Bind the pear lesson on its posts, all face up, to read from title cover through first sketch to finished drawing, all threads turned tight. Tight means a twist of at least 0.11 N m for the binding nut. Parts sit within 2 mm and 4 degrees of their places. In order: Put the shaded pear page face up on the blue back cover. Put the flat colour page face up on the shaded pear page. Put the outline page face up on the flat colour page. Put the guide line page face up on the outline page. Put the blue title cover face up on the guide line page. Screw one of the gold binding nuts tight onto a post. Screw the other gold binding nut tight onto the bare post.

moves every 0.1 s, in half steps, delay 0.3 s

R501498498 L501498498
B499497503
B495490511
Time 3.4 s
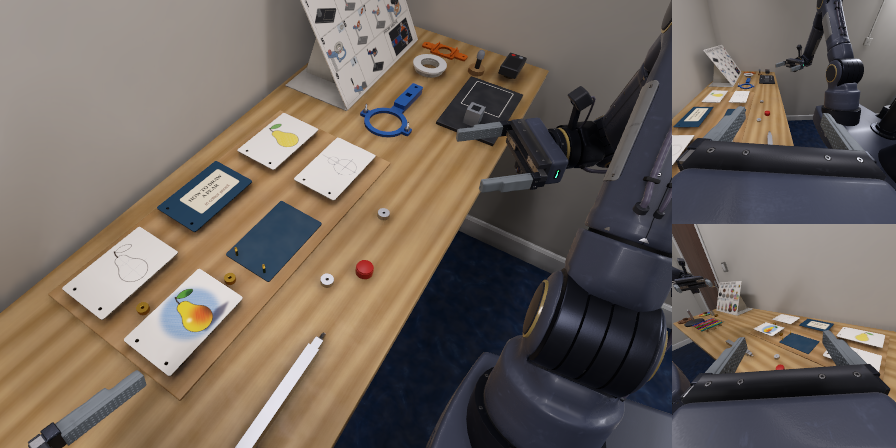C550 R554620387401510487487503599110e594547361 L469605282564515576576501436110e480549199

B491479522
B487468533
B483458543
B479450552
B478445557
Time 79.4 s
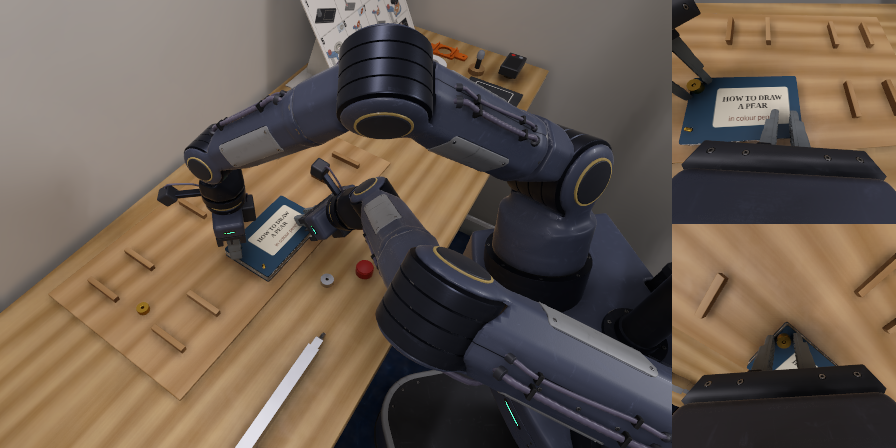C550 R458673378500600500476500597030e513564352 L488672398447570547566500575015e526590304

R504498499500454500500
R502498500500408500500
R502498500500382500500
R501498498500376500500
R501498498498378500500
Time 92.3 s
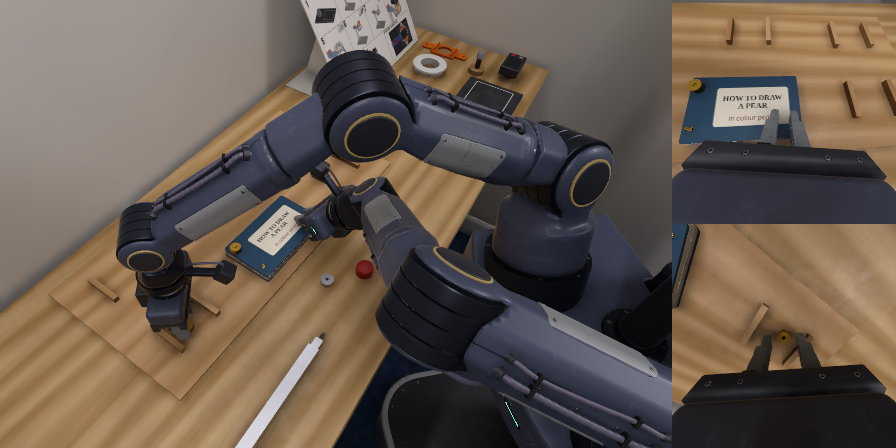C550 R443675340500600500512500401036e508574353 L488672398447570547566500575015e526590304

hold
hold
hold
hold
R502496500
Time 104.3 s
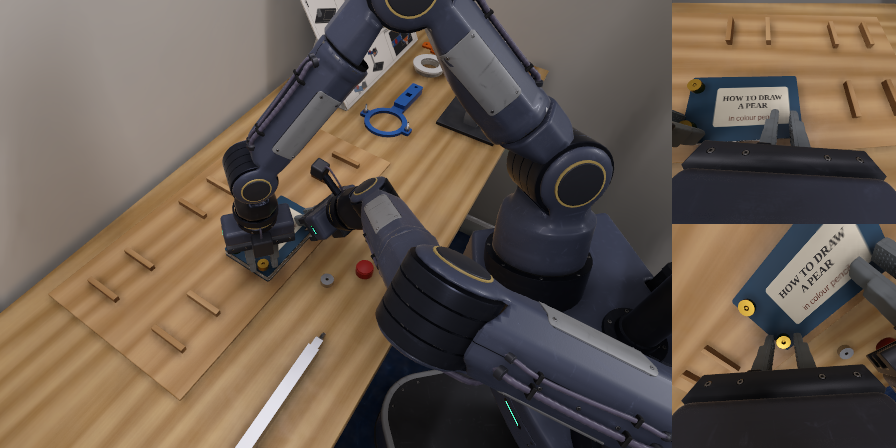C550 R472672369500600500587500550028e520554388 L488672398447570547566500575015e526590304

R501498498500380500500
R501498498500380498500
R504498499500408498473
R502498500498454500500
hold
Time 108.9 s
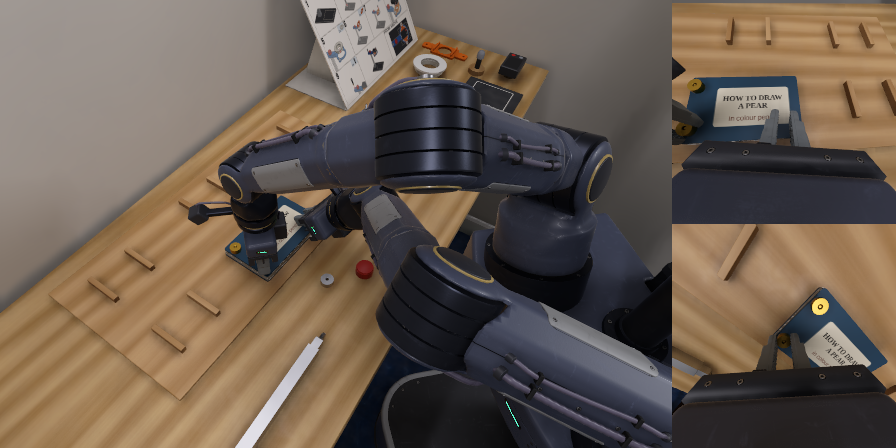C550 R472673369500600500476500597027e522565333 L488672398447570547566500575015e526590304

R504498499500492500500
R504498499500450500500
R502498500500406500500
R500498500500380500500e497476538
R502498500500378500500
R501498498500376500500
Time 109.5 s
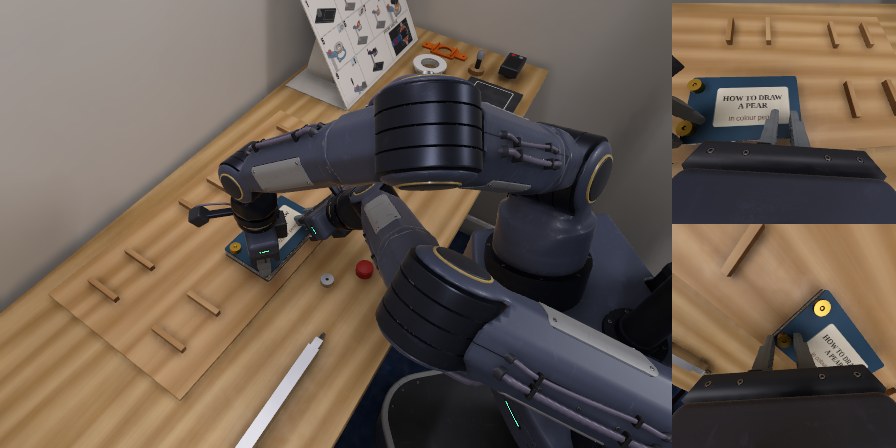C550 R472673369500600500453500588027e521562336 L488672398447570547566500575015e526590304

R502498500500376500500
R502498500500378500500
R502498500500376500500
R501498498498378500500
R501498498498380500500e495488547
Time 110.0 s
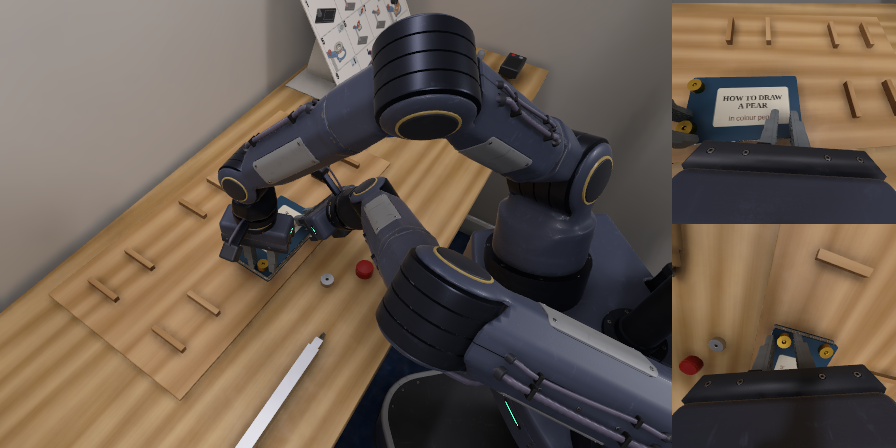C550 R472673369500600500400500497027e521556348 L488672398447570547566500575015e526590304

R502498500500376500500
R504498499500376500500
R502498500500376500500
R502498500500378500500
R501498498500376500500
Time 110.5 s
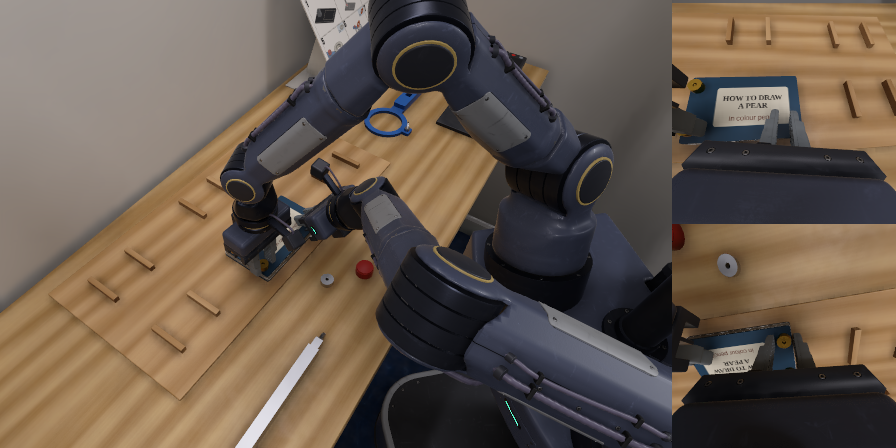C550 R472673369500600500459500409027e520552362 L488672398447570547566500575015e526590304

R502498500500376500500
R504498499500378500500
R504498499500376500500
R501498498500376500500
R501498498500376500500e496508536
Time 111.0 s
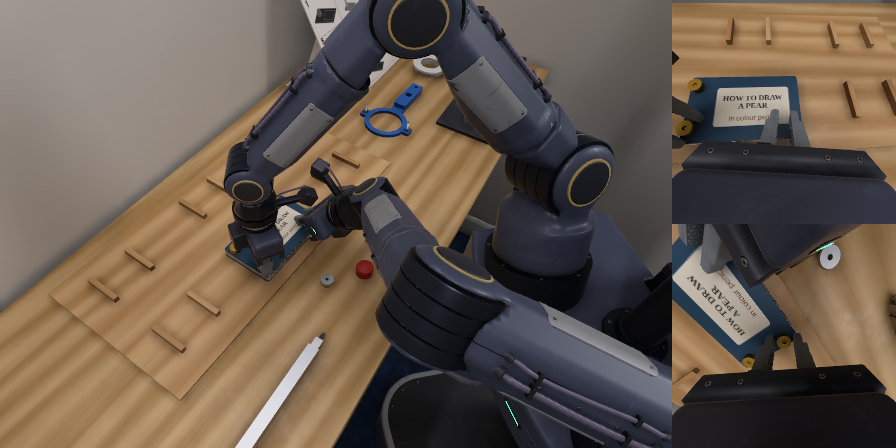C550 R472673369500600500564500423027e520552375 L488672398447570547566500575015e526590304

R502498500500380500500
R502500500500378500500
R502500500500378500500
R501498498500380500500
R501498498500378500500
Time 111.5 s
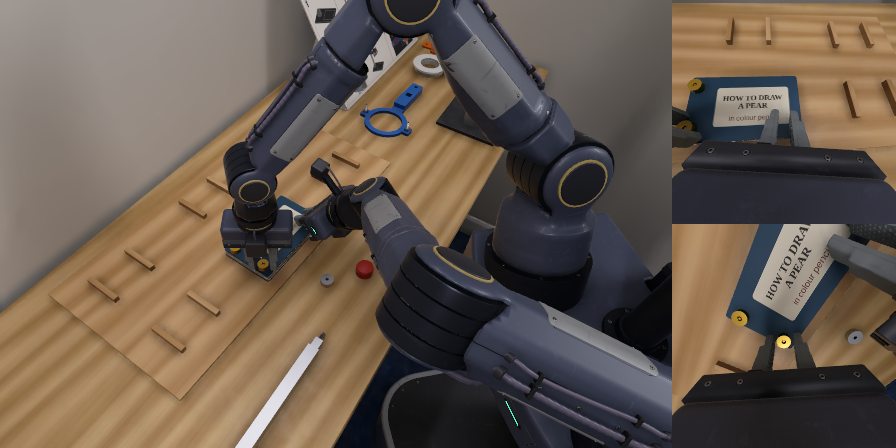C550 R472673369500600500597500525027e519554386 L488672398447570547566500575015e526590304

R502498500498378500500
R502498500498376500500
R504498499500386500473
R503500497500430500500
R502500500500472500500
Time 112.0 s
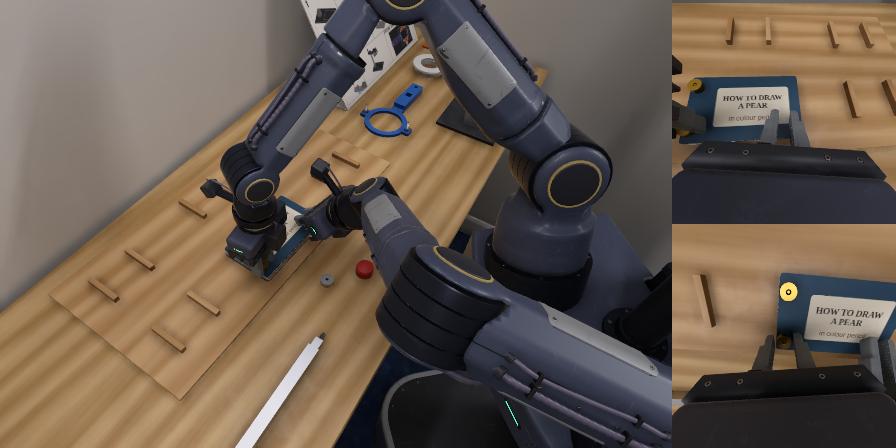C550 R472673369500600500519500598027e519558397 L488672398447570547566500575015e526590304

R502498500
hold
hold
R502498500500510500500
R502498500500550500500
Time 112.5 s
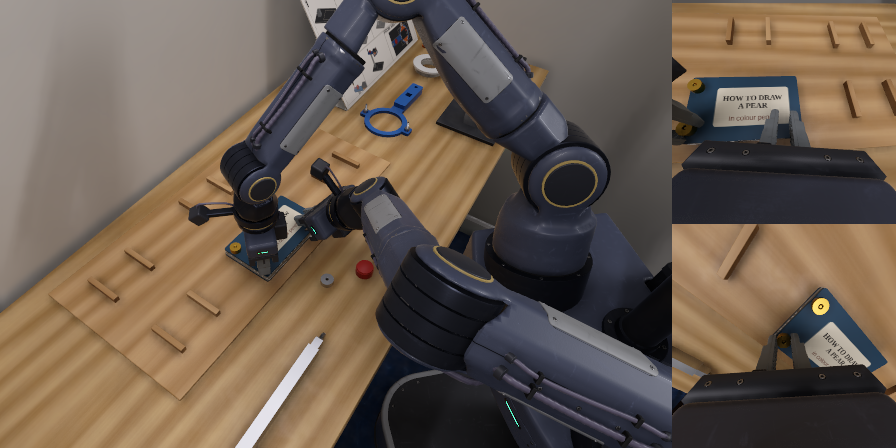C550 R472673369500600500476500597019e519559399 L488672398447570547566500575015e526590304

R502498500500594500500e500486465
R502498500500620500500
R502498500502624500500
R502498500502624500500
R502498500502624500500
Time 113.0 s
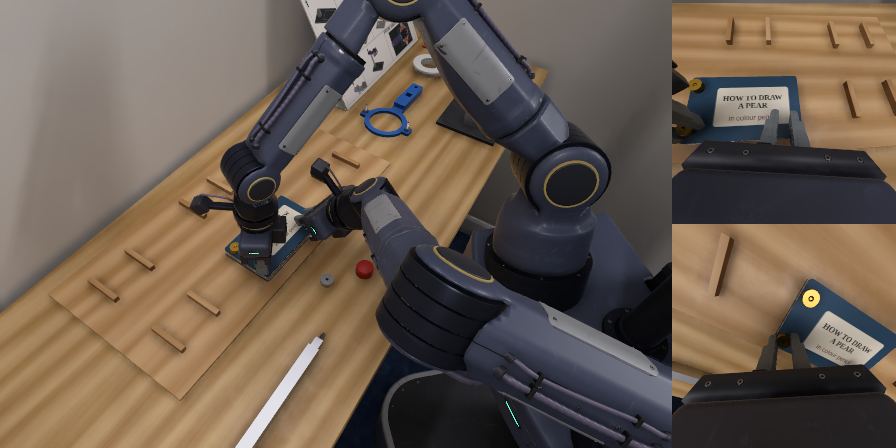C550 R472673369500600500521500598019e519556394 L488672398447570547566500575015e526590304

R502498500502624500500
R502498500502624500500
R504498499502622500500
R504498499502622500500
R504498499502620500500
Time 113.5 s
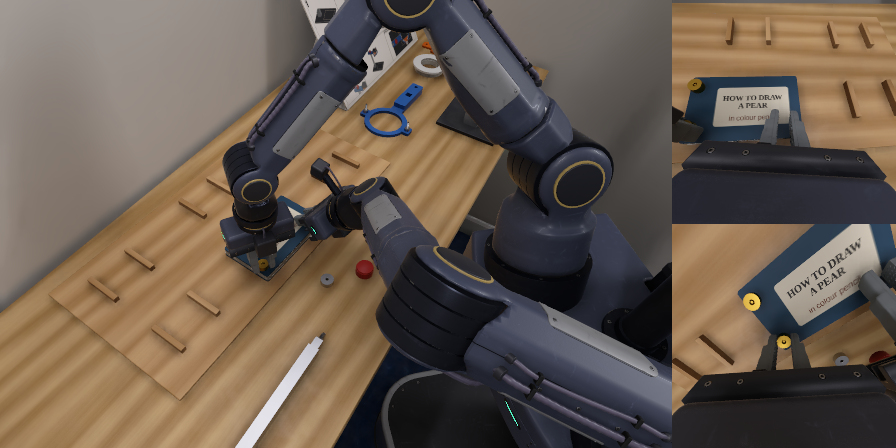C550 R472673369500600499597500523019e520553384 L488672398447570547566500575015e526590304

R504498499502622500500
R504498499500622500500e500498449
R504498499500622500500
R504498499500620498500
R502498500500622498500
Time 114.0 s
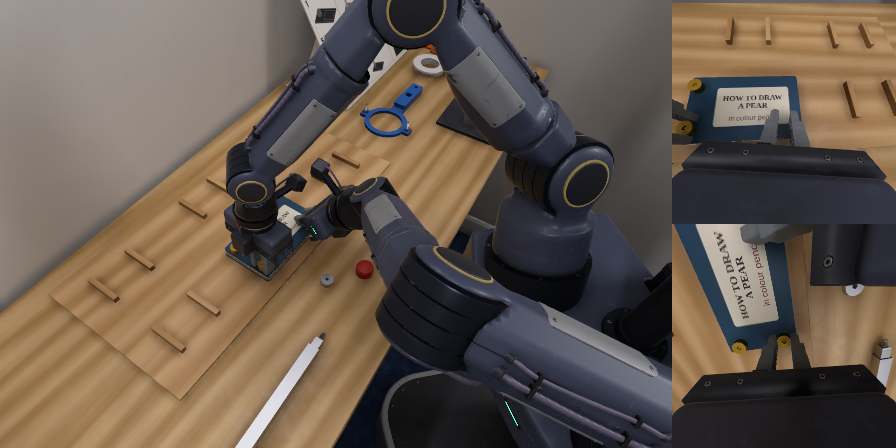C550 R472673369500600500562500422019e520552372 L488672398447570547566500575015e526590304

R502498500502622500500
R502498500502622500500
R502498500502624500500
R501498498502624500500
R501498498500622500500e502518442
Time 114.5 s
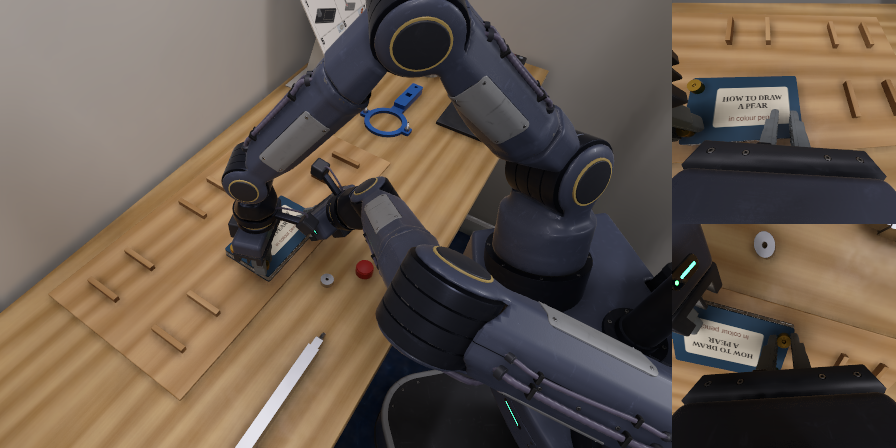C550 R472673369500600500457500410019e520553359 L488672398447570547566500575015e526590304

R501498498500622500500
R501498498502622500500
R501498498502622500500
R501498498502624500500
R501498498502622500500
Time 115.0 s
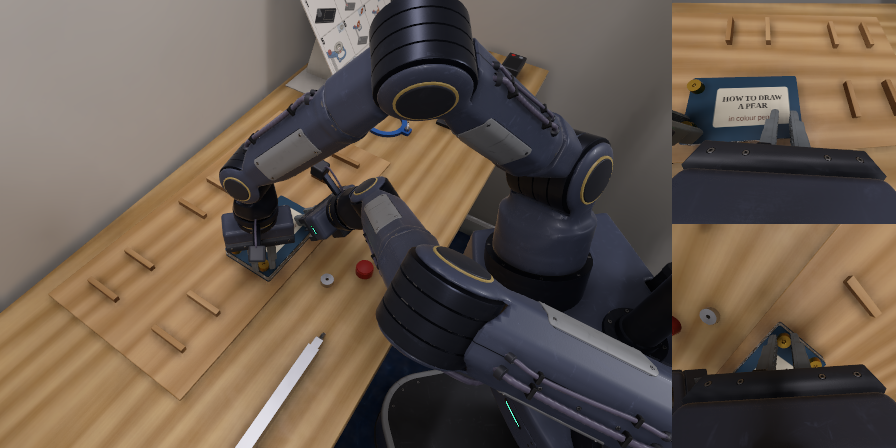C550 R472673369500600499400500499019e521557345 L488672398447570547566500575015e526590304

R501496498502622501500
R501496498500614502500
R500496500500576502500
R502498500
hold
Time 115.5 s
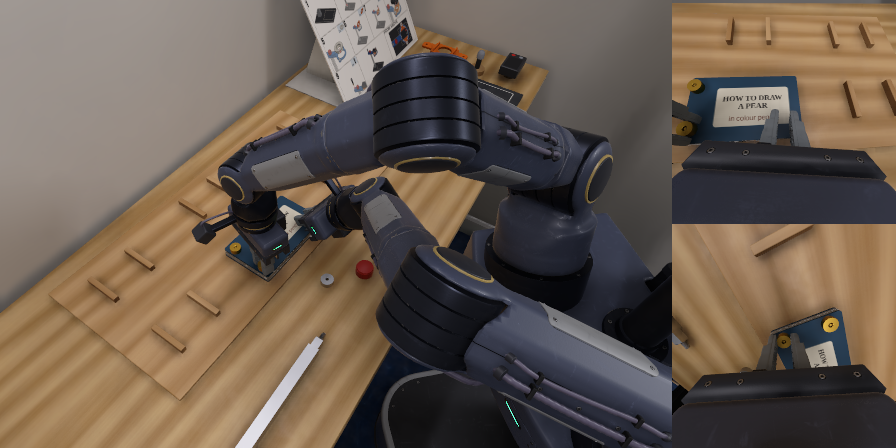C550 R472673369500600500455500589019e522564334 L488672398446570547566500575015e526590304

hold
R502496500500500500510
R502496500500500500508
hold
R502498500
R502500500500474500500e499502502
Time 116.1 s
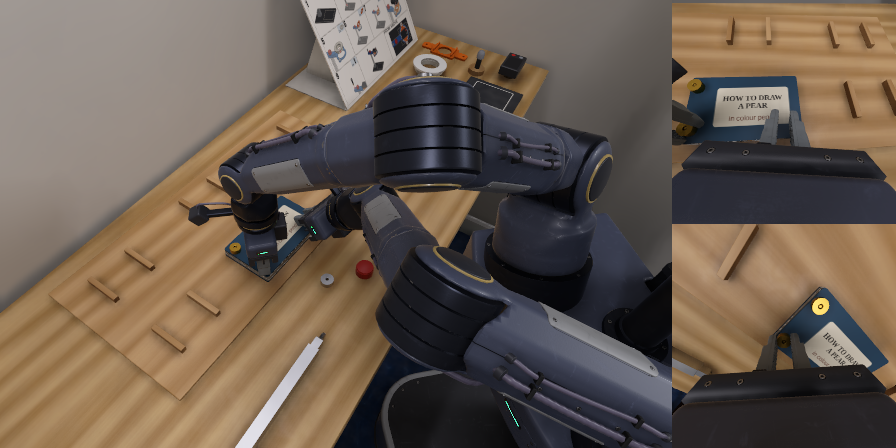C550 R472673369500600500476500597019e522565333 L488672398446570547566500575015e526590304

R502500500500426500500
R502498500500390500500
R502496500500376500500
R502498500500376500500
R502498500500378500500
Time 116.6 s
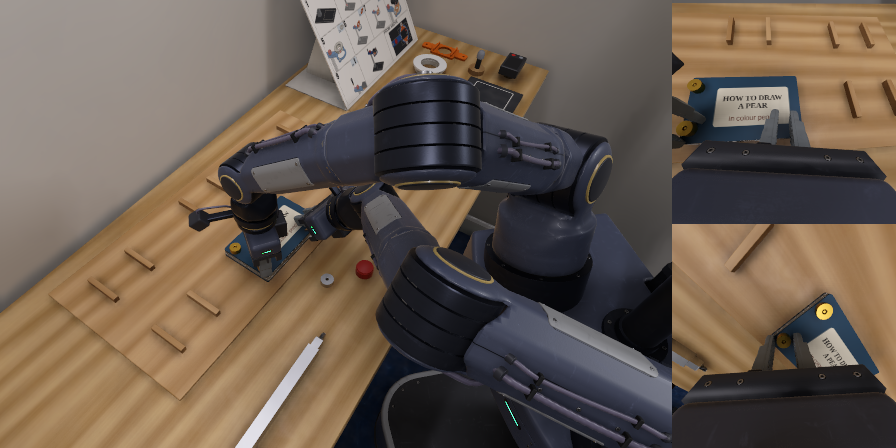C550 R472673369500600500445500583027e521562337 L488672398446570547566500575015e526590304

R502498500500378500500
R503498497500378500500e494482545
R503498497500380500500
R502498500500378500500
R502498500500376498500
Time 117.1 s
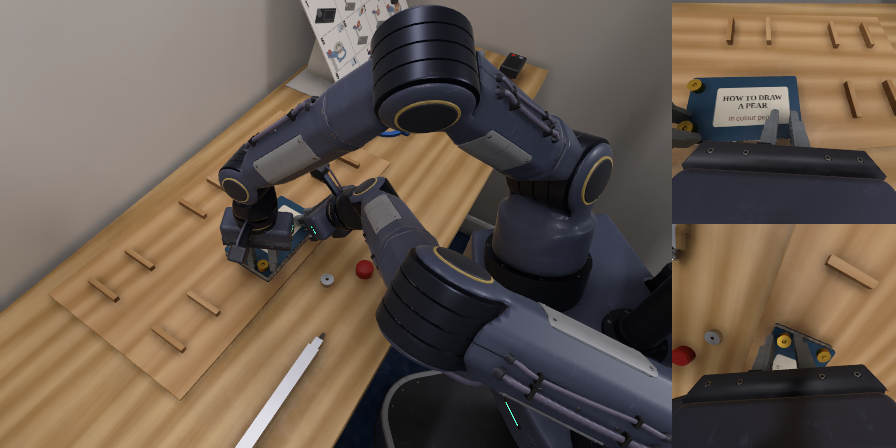C550 R472673369500600500401500485027e521555350 L488672398446570547566500575015e526590304

R502498500500376498500
R502498500498380500500
R502498500498378500500e496496544
R502498500500378500500
R501498498500378500500
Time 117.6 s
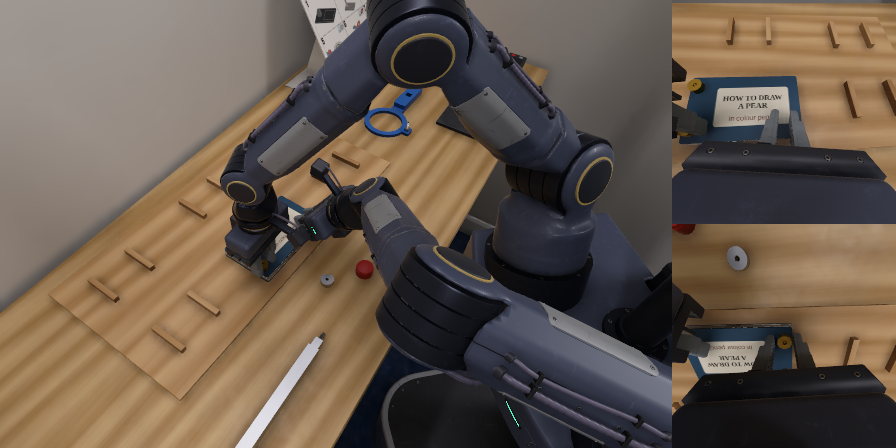C550 R472673369500600500470500405027e520552364 L488672398446570547566500575015e526590304

R502498500500378500500
R502498500500376500500
R501498498500380500500
R501498498500380500500
R504498499500380500500
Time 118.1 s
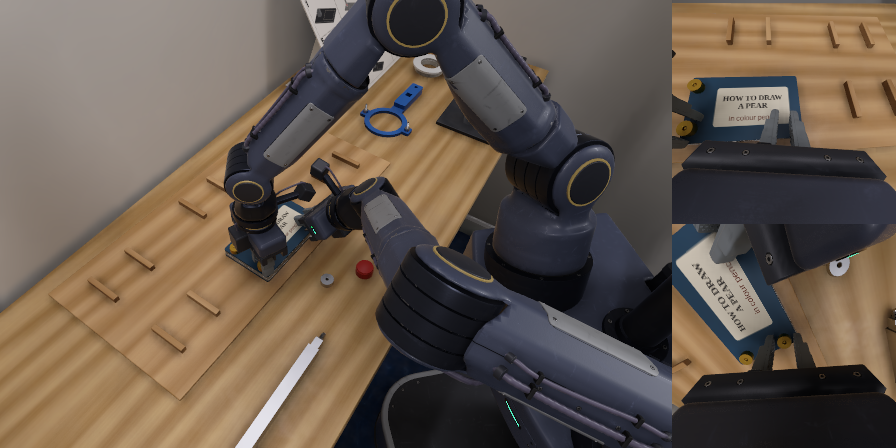C550 R472673369500600500573500432027e519552376 L488672398446570547566500575015e526590304

R502498500500376500500
R502498500500376500500
R502498500500376500500
R501498498498376500500e498514535
R503500497498380500500
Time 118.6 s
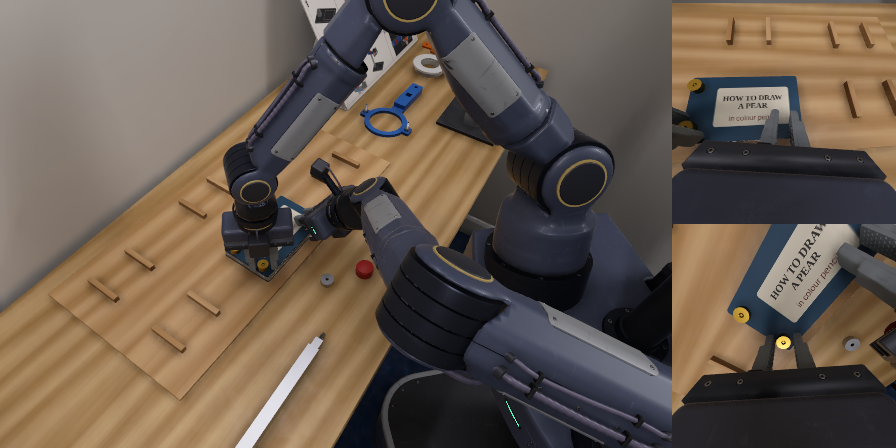C550 R472673369500600500594500535027e519554387 L488672398446570547566500575015e526590304

R502500500500378500500
R502498500500378500500
R502498500500402500473
R502498500500454500500
hold
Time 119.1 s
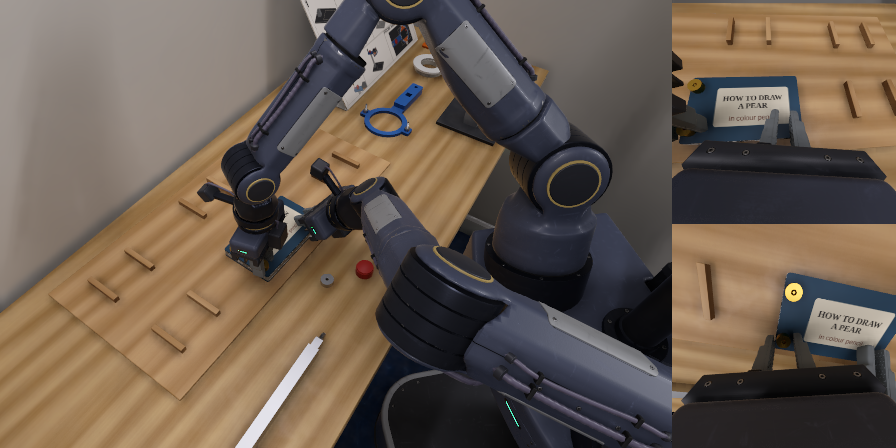C550 R472673369500600500508500600027e519558397 L488672398446570547566500575015e526590304

hold
hold
hold
hold
hold
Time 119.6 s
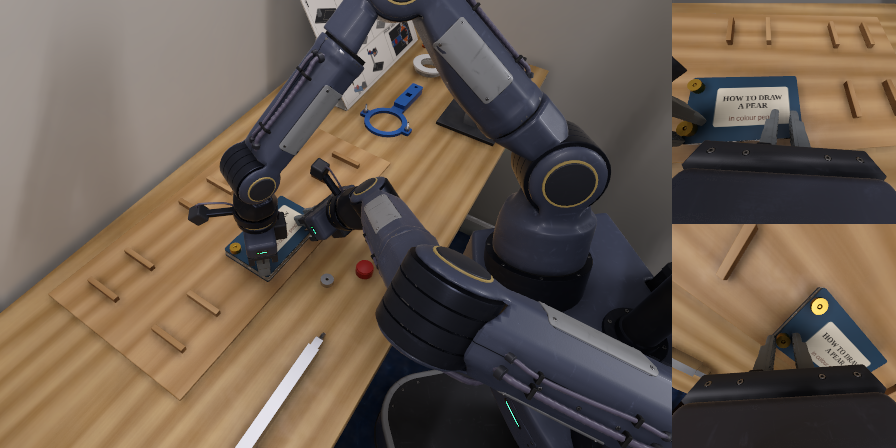C550 R472673369500600500476500597019e519559399 L488672398446570547566500575015e526590304

R502500500500524500500
R502500500500570500500
R502500500500602500500
R502500500500612500500
R502500500502616500500
R502500500502616500500
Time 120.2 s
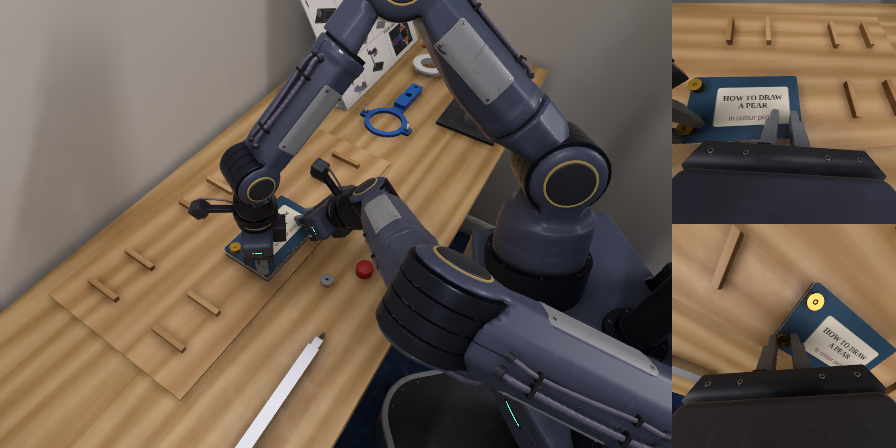C550 R472673369500600500508500600019e519557395 L488672398446570547566500575015e526590304

R504500499502616500500
R504498499502616500500e501488452
R504498499502616500500
R504500499502614500500
R504500499502614500500
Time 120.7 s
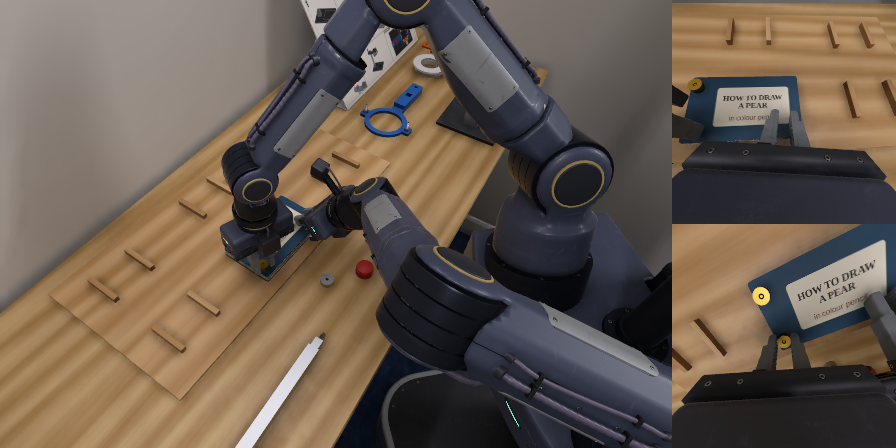C550 R472673369500600499591500542019e519554386 L488672398446570547566500575015e526590304

R504498499502614500500
R504498499502616500500
R504500499502616500500
R504498499500614500500
R504498499500614500500
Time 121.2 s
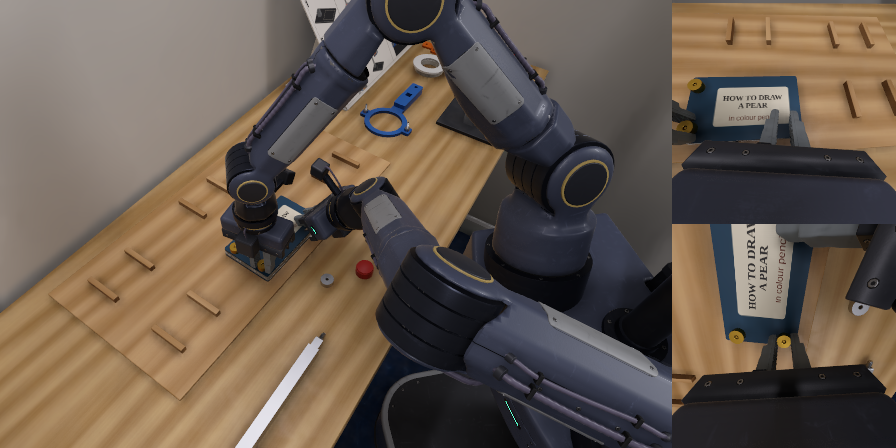C550 R472673369500600500582500442019e520552375 L488672398447570547566500575015e526590304

R504498499500616500500e500506449
R502498500500614498500
R502498500500612498500
R502498500502614500500
R502498500502614500500
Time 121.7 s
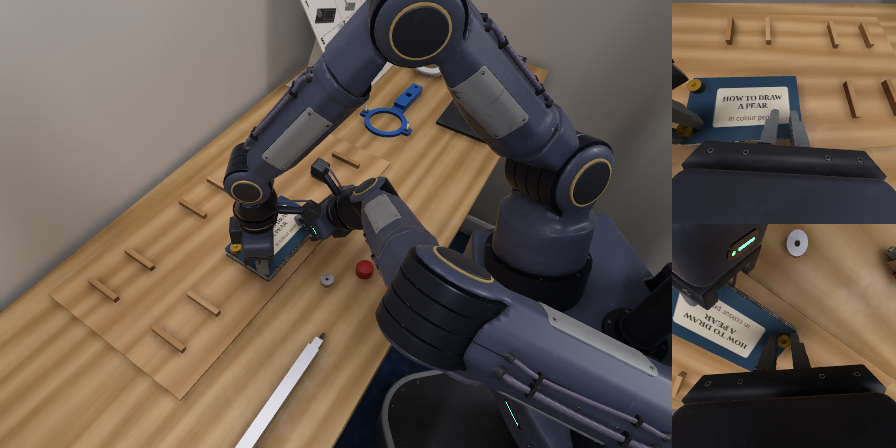C550 R472673369500600500490500401019e520552363 L488672398447570547566500575015e526590304

R501498498502612500500
R501498498502612500500
R501498498502614500500
R501498498502614500500
R501498498502614500500e501526446
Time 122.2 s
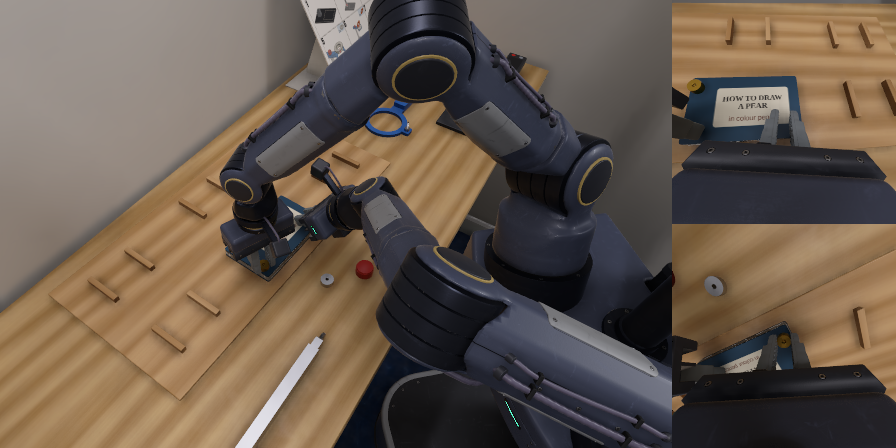C550 R472673369500600500409500459019e521555351 L488672398447570547566500575015e526590304

R501498498500614502500
R501498498500616502500
R501498498500614500500
R502498500502614500500
R502498500502592500500e503530462
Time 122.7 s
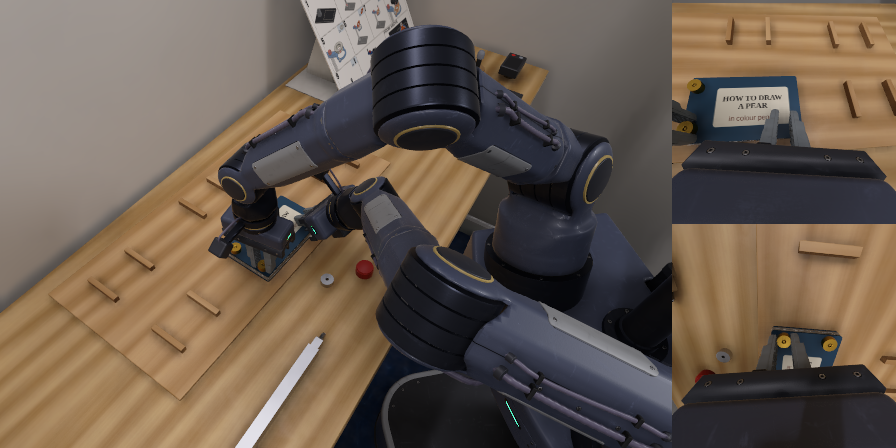C550 R472673369500600500419500559019e521561339 L488672398447570547566500575015e526590304

R502498500500548500500
R502498500500514500500
hold
hold
R504498499500502500517
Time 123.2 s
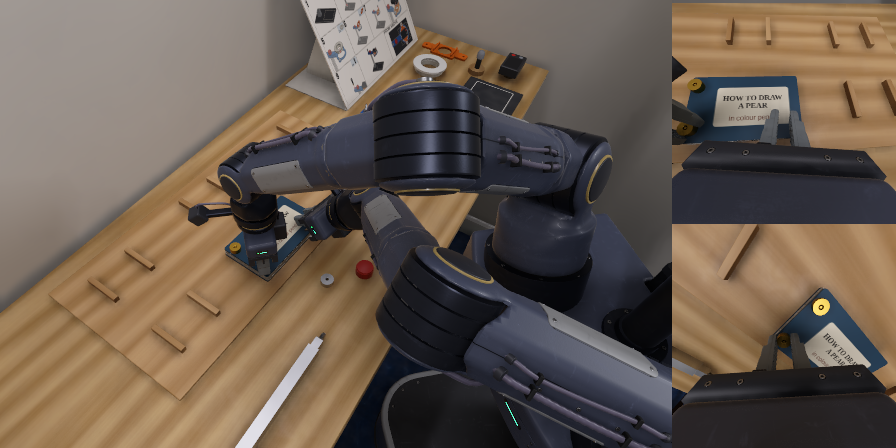C550 R472673369500600500477500597019e522566332 L488672398447570547566500575015e526590304

hold
hold
hold
hold
hold
R501490498 L504496499
